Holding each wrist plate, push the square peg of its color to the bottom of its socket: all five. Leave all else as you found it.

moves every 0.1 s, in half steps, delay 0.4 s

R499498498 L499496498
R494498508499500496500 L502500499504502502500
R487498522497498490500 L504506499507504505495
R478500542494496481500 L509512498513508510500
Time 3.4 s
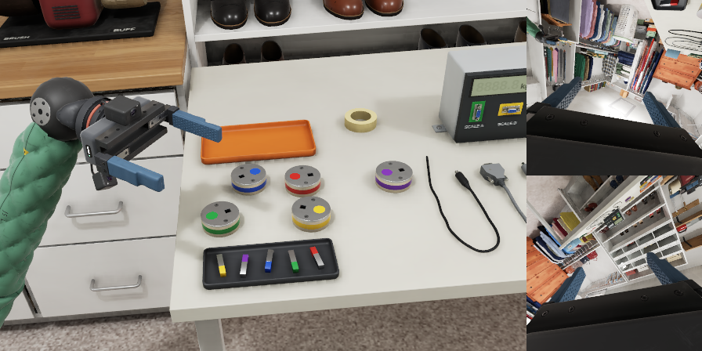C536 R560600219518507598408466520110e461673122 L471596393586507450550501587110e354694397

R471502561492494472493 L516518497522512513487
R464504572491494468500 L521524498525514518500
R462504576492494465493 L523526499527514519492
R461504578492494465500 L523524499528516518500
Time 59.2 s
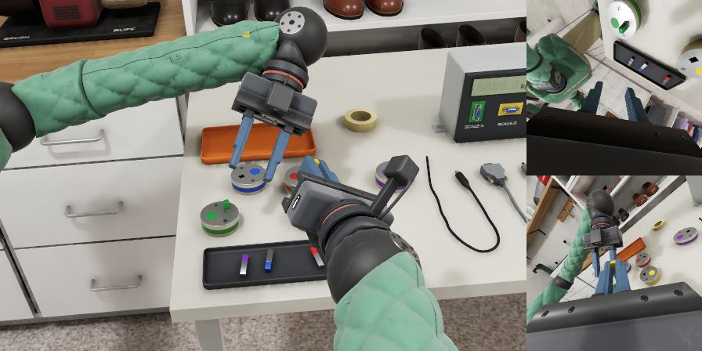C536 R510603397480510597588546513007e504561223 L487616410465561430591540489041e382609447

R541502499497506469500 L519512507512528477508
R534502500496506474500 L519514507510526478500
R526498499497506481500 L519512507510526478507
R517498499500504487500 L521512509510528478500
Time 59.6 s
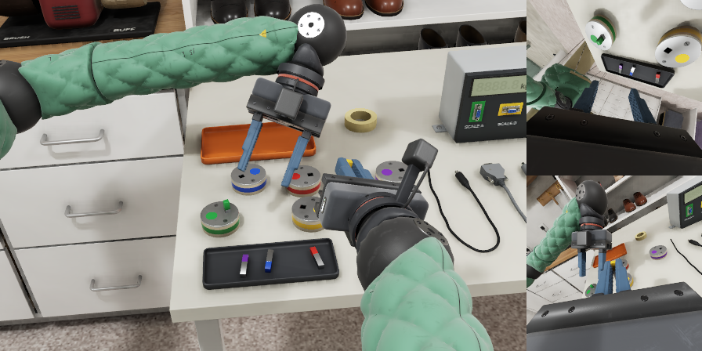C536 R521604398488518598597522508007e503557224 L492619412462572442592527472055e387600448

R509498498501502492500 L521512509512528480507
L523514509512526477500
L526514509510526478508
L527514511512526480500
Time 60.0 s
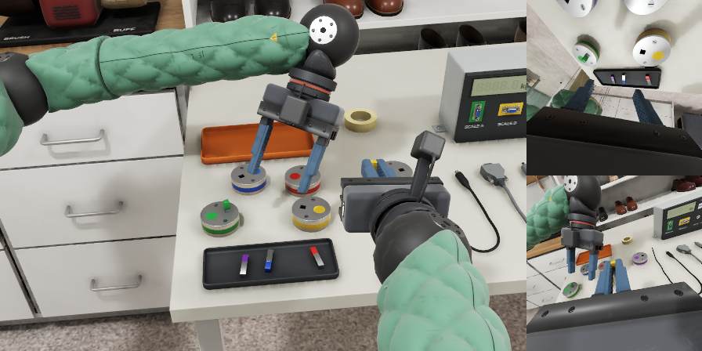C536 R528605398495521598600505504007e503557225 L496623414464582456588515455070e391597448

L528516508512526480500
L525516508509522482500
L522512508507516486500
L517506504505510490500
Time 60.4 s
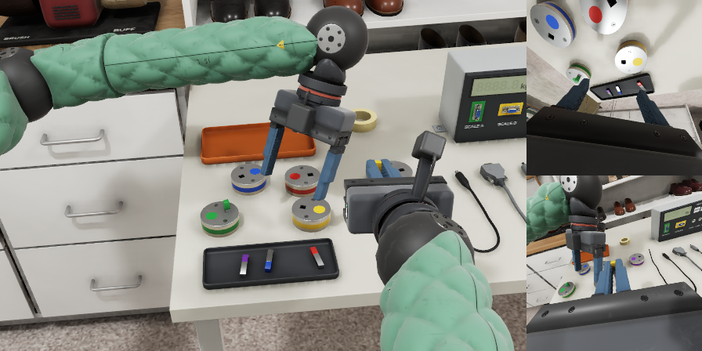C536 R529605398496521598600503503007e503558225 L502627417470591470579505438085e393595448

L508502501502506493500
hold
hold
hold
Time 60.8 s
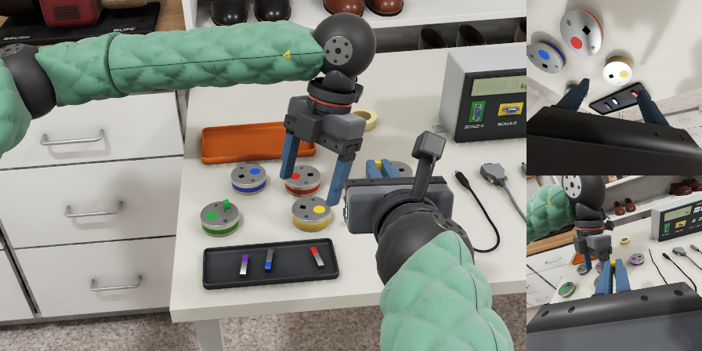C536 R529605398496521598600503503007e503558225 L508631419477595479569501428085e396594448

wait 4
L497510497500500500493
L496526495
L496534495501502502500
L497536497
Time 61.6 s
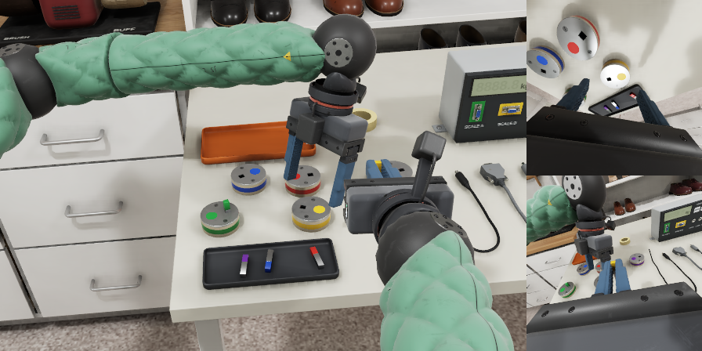C536 R529605398496521598600503503007e503558225 L509631419479596480568500426085e396594447

L497532497
L496524498
L499516498
L499508498
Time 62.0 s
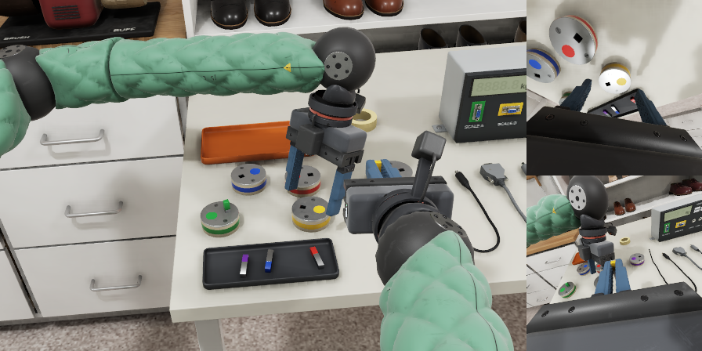C536 R529605398496521598600503503007e503558225 L508637419478596481567500426078e395594448

L499502498
hold
hold
L499496498500500500460
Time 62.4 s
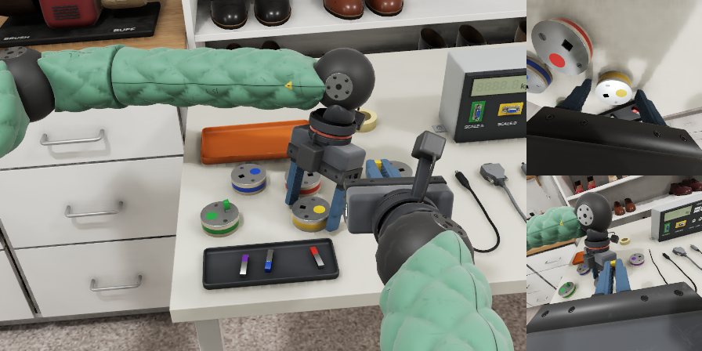C536 R529605398496521598600503503007e503558225 L508643419478596481567501426078e395595448

L497496497500500500460
L496496498500500500460
hold
L499496498
hold
L499496498500500500460
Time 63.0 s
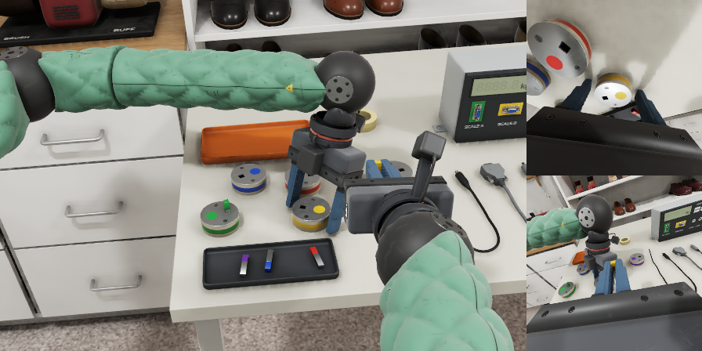C536 R529605398496521598600503503007e503558225 L508644419478596481567501426078e395595448

L499496498500500500490
L497496497500500500490
L497496497500500500490
hold
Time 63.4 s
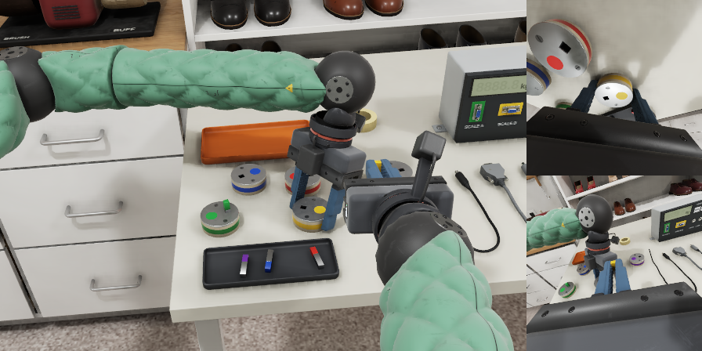C536 R529605398496521598600503503007e503558225 L508644419478596481567501426059e395595448

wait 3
L499484498
L497468497500498500500
L501446489496492501500
R495496497 L505432478490486501500
R488496489 L508440459486478502500
R476498481 L513454444483474504500
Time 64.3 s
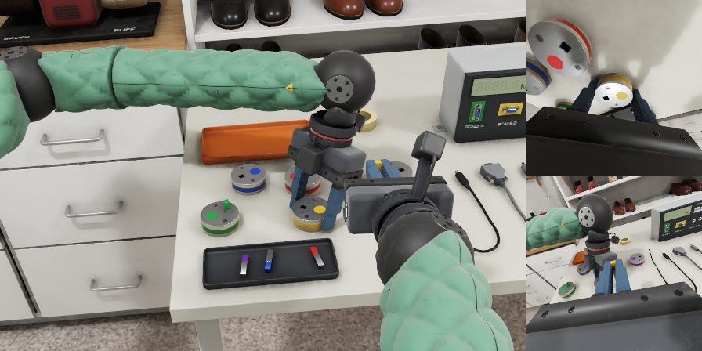C536 R529605398496521598600503503007e503558225 L508643419478596481567501426059e395595448

R459498467 L517470436484474506500
R442500460 L517478436484476503500
R436508473499498498500 L515480440486478502500
R439514502 L511482451488482502500
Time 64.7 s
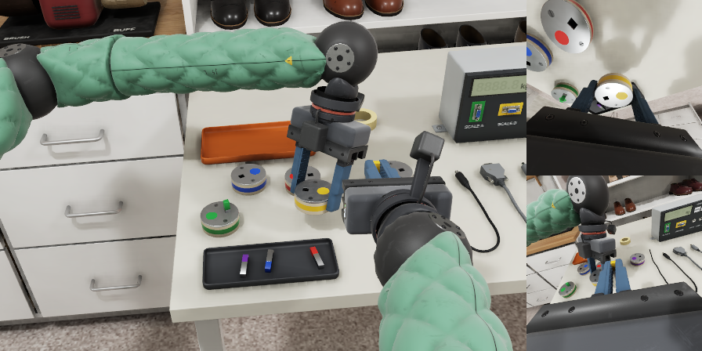C536 R528605397496521598600503503007e503558224 L510632414480594472575496434059e396593447

R459518529 L509488464493488501500
R484518543 L506492476496494501500
R494510536 L502494487
R497504521 L499494493
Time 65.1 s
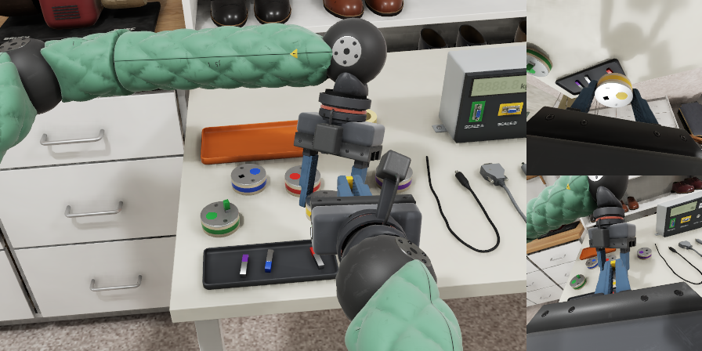C536 R517606391496522598600502503007e507565214 L514627401483589458586492449059e399591447

R498500507
hold
hold
hold
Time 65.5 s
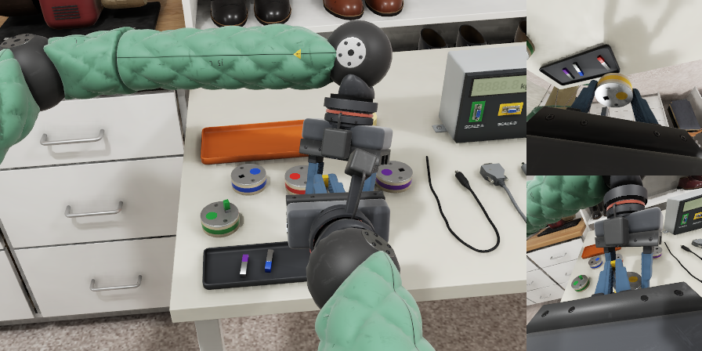C536 R512610399496522597600502504007e507570221 L515626395485587454589492454059e401590447

hold
hold
hold
hold
hold
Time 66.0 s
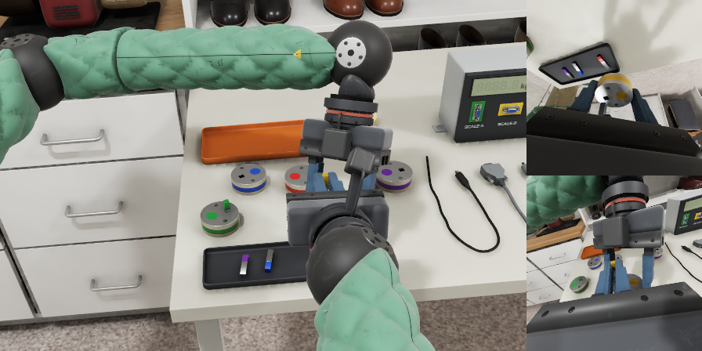C536 R512611400496522597600502504007e507571222 L515625395485587454589491454059e401590447

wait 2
R497498497
R499502496498500501500
R500506497
R497506497
R497506497
R499506496
R496506495
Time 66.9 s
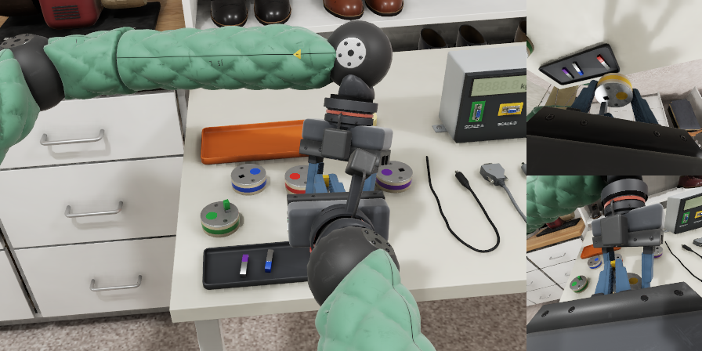C536 R513611400496523597600503504007e506570222 L515625395485587454589491454059e400590447

R496506495
R496506495
R497506497
R497506497
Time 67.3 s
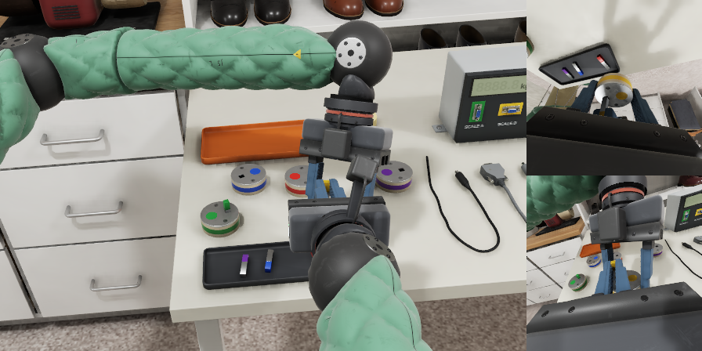C536 R513614399496523597600503504007e507571222 L515625395485587454589491454059e400590447

R496508495
R496506495
hold
hold
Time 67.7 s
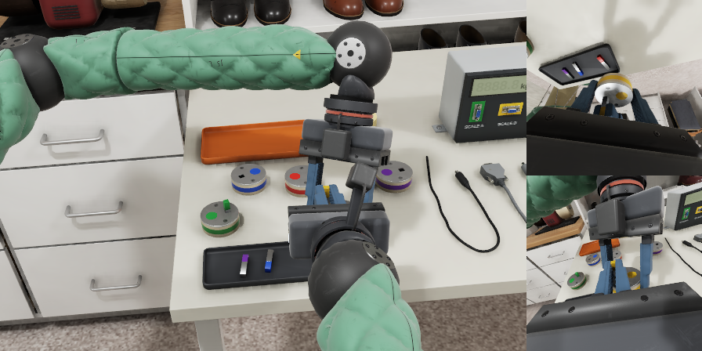C536 R513615399496523597600503504007e507574222 L515626395485588454589491454059e400590447

hold
hold
hold
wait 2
R496498498500500500510
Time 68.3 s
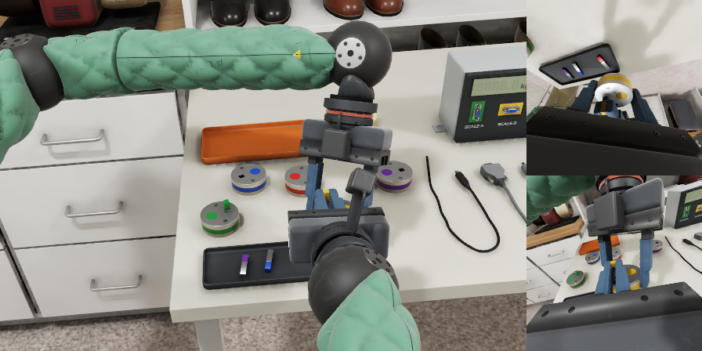C536 R513617398496523597600503504007e508575221 L515626395485588454589491454059e400590447

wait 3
R498494488
R499490474
R501486457500502503500
R499484446501504510500
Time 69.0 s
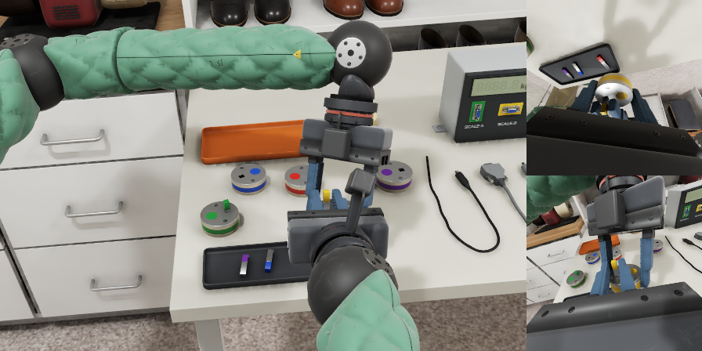C536 R512617398496523597600503504017e508576221 L515625395485587454589491454059e400590447

R499488449503506519500
R496494464503510529500
R494498481503512531500
R494498487503512534500
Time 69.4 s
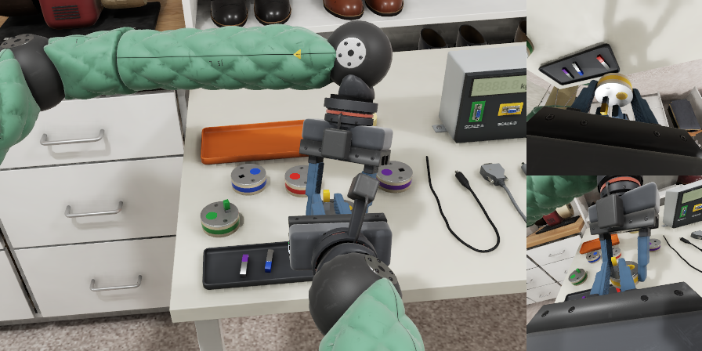C536 R513616393496523597600503503017e509575216 L515625395485587454589491454059e401590447

R491500486504512536500
R492502488504514533500
R491506492503514534534
R490506501504512536500
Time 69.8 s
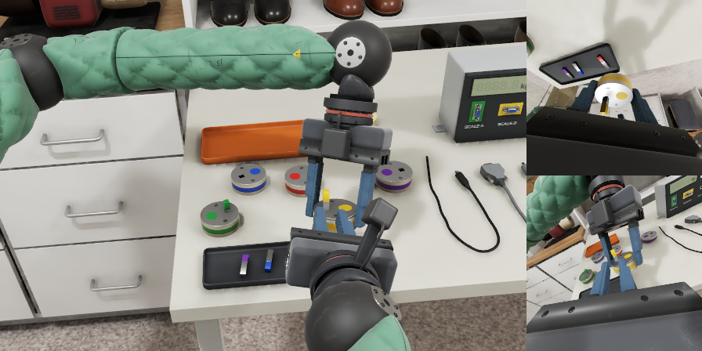C536 R513614385499521598597522496017e511585206 L515625395485588454589491454059e400590447

R490506503506512535540
R491506505504514533540
R495504507503514534535
R496504508504512536500
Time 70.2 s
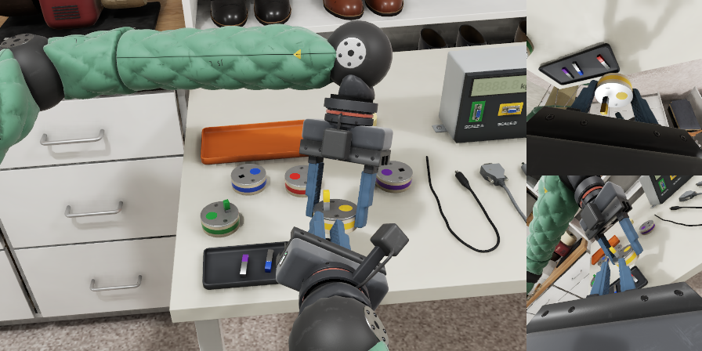C536 R512616383504519598587548488017e511605203 L515625395485588454589492454059e400590447

R498502507504512533500
R496502508504514533500
R498502510503514534500
R499502511503514534500
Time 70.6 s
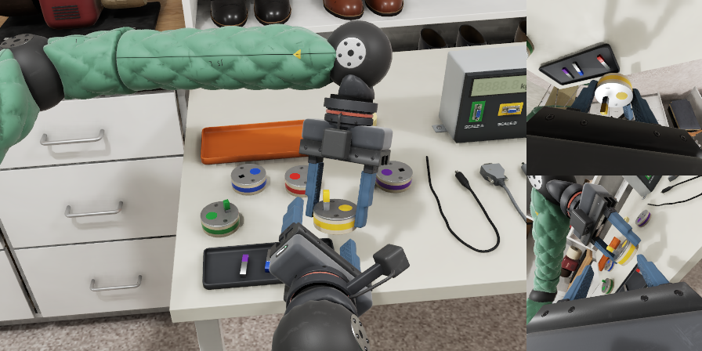C536 R510618385509518598570569481084e507626206 L515625395485587454589491454059e400590447

R499498511504514533500
R501500510504514533500
R501500510504512533500
R499500511504512533500
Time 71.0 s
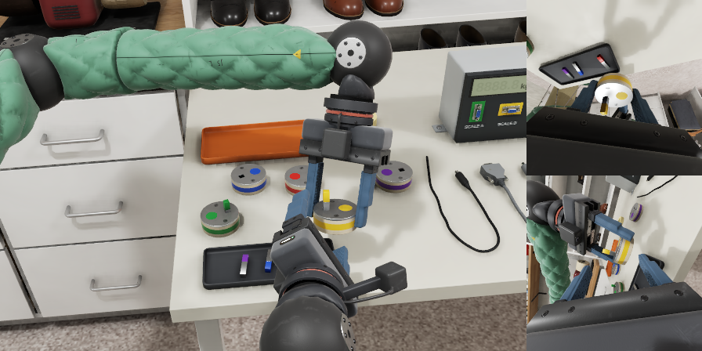C536 R511619387513518597547585477084e501642212 L515625395485587454589491454059e400590447

R500500513503512531500
R500500513502510524500
R504500517501508517500
R505502527
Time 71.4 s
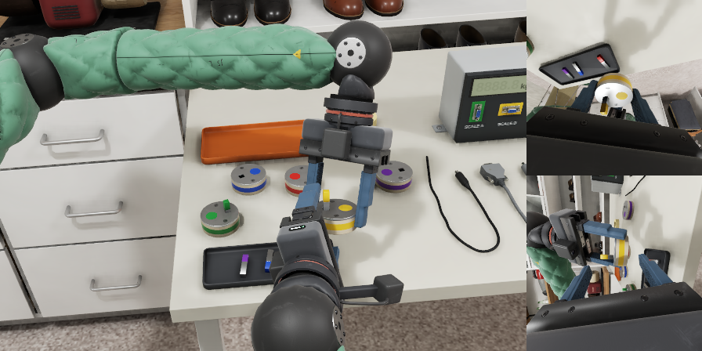C536 R511620390518520596521595477084e494654219 L515625395485587454589491454059e401590447

R505502527501502502500
R502502521
R500500513
R500498503500500500500
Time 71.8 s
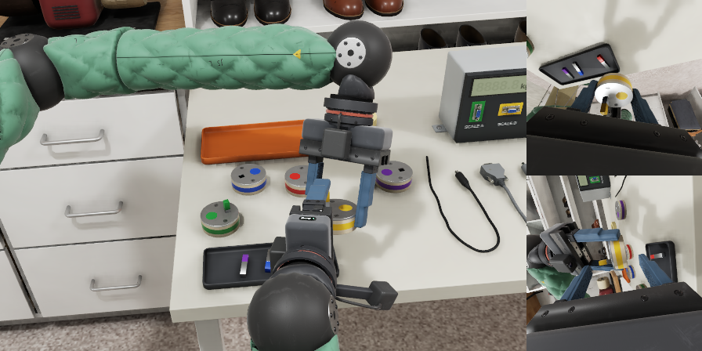C536 R512621394521522595500597477084e489661227 L515625395485587454589491454059e401590447

hold
hold
R497494500500500500460
R497496500500500500460
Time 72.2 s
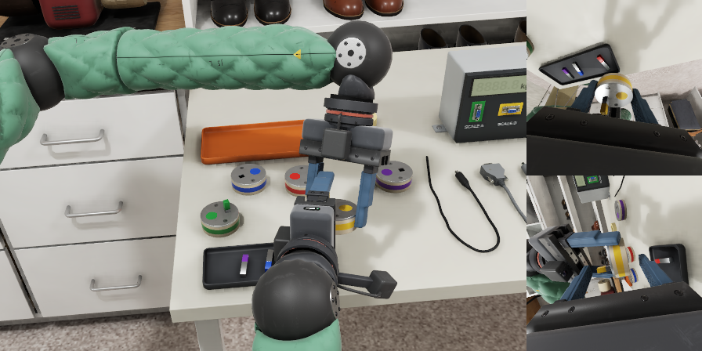C536 R513622399522522595499597478084e488660232 L515625395485587454589491454059e401589447

R497496497500500500460
R497496497500500500460
R497496497500500500460
R499498498500500500460
R497496500500500500460
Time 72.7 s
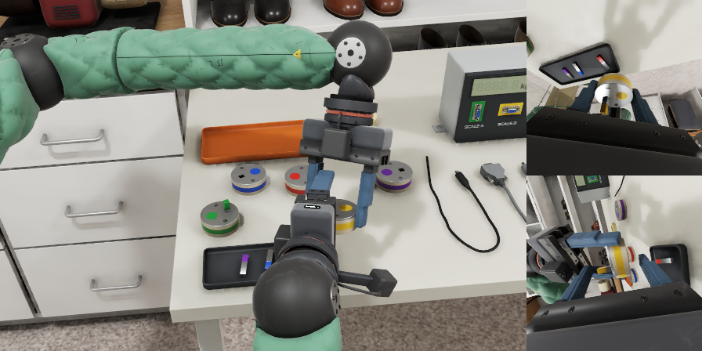C536 R513622399522522595499597478082e488660232 L515625395485587454589491454059e401589447

R497496500500500500460
R497496500500500500460
hold
hold
hold
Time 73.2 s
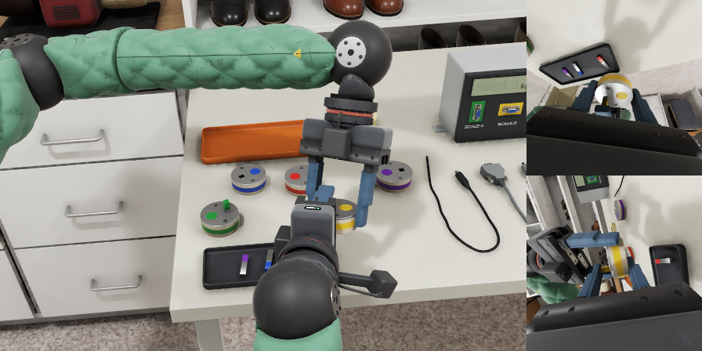C536 R513622399521522595498597478043e488660232 L515625395485587454589491454059e401589447

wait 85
R499496498499500498519
hold
hold
R496496498
R495494491
R493492477
R491486458503498497500
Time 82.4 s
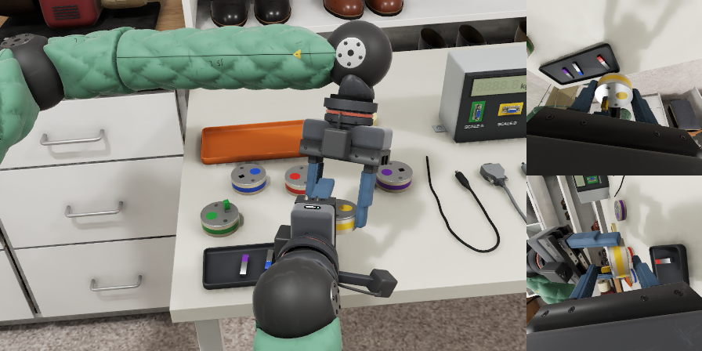C536 R513622399522523595499597477062e488660232 L515625395485587454589491454059e401589447

R487478438505498490500
R486470431507496484500
R494462447511494475500
R503454466514494467500 L497498505502502499500
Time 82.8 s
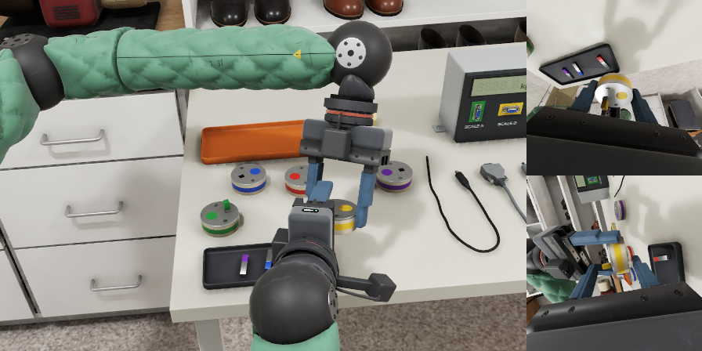C536 R512621396522522595499597477062e488660230 L515625395485587454589491454059e401589447

R505454478516494466500 L493502519503504497500
R506456482516494466500 L486504536506510498500
R507458484514494467500 L480508551512518498500
R507458486514494467493 L479512559516524497500
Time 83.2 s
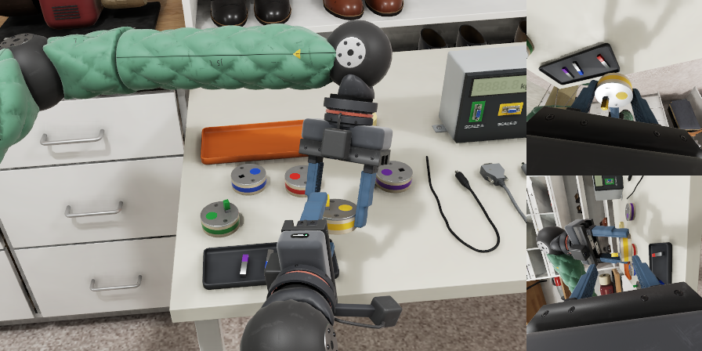C536 R511614383521513597515598484062e491662217 L515625395485588454589491454059e401590447

R507458486516492466500 L481514561517526496500
R506460485516492466488 L481514555517524496500
R506460485516494466500 L482520547516522497500
R504460486514494467483e520460486 L486528536513520497500
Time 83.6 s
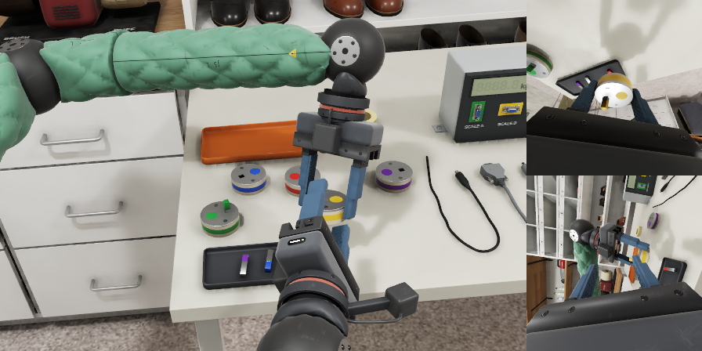C536 R513605380518497598540592496062e495657211 L512628405482591462583493445059e398591447

R504460486514494467500e521454485 L491536523510516497500
R506460485514494467478e525440484 L495538512507510499500
R506458485516492466500e528426484 L495534504504504499500
R506458482516492466494e528418484 L499524498502502499500
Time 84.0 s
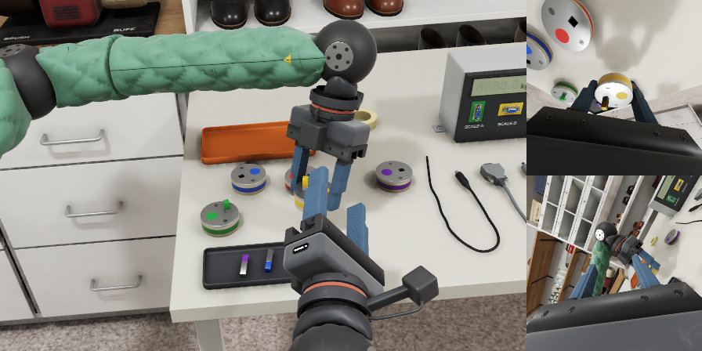C536 R514598377511483598560580507062e500649205 L509632415480594474573497432059e396594447

R504458481514494467500e525418486 L499514498
R507466481515494469496e521426490 L499508498
R506492485512494471500
R502514490508496478500
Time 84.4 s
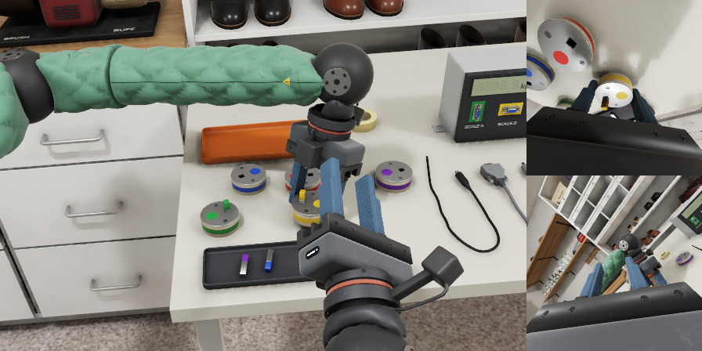C536 R516589374499470595579558519034e504637200 L508642419479596481567500426059e394596448

R498520494506498485500
R496514498505498490500e501494510 L496496498
R497506500 L496496498
hold
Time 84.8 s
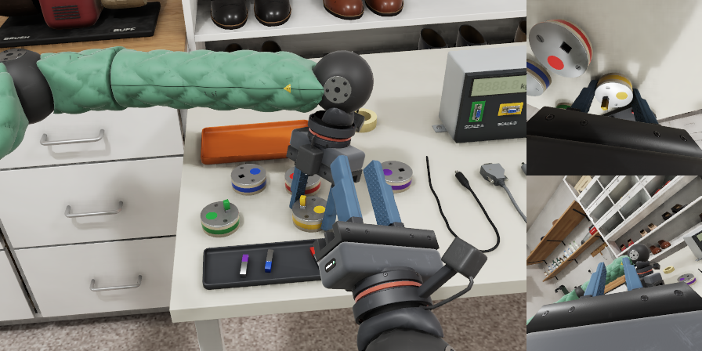C536 R518585371487462592589537527030e509624196 L508644419479596481567500426059e395596448

hold
R493498498500496503500 L499498498500500500519
R487498500497494505500
R483498501495490507500
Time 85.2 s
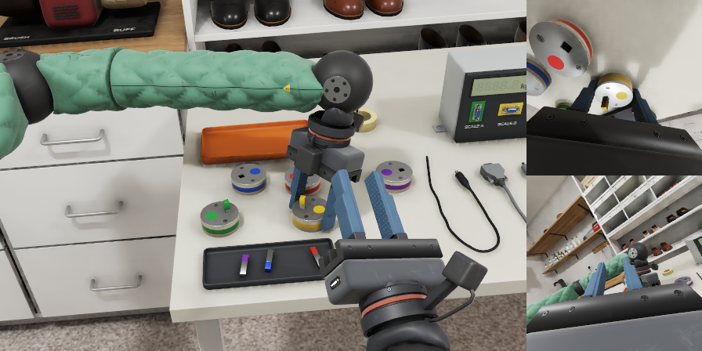C536 R518588370484461590591531529030e509623196 L508644419479596481567500426059e394596448

R480500501495488510500 L497492497
R486498502496490508500 L499478498
R489498499497492505500 L499460498502498499500
R493498498 L499434498503492497500
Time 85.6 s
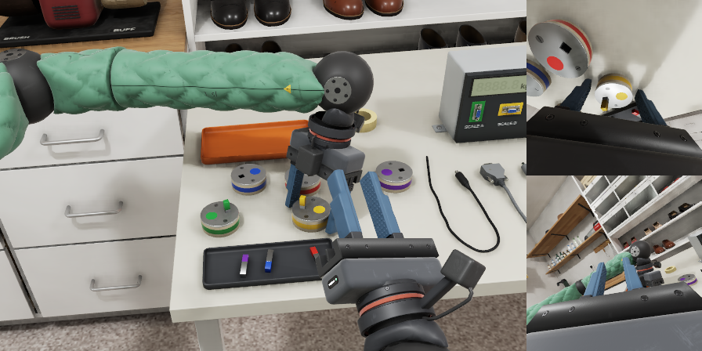C536 R516588371482462591589534532030e509621196 L508644419479596481567500426078e394596448

R496496498 L499420496505486496500
L489432483507478496500
L478454471512470495490
L473476465513466494500
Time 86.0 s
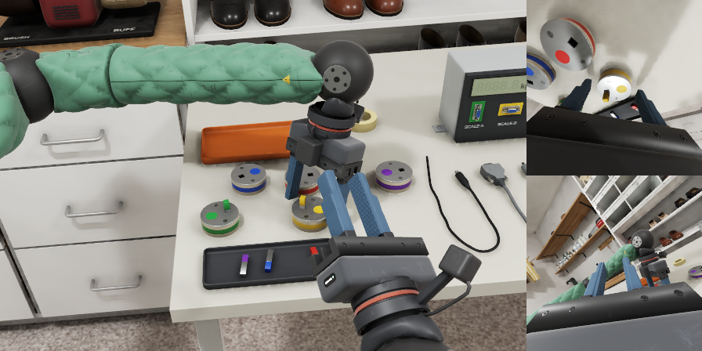C536 R514589371478463590584539537030e510615196 L508639419480596482568500427078e394595448

L473494465512466492484
L472504464512466492500
L473506465512466495488
L472508464512466495500
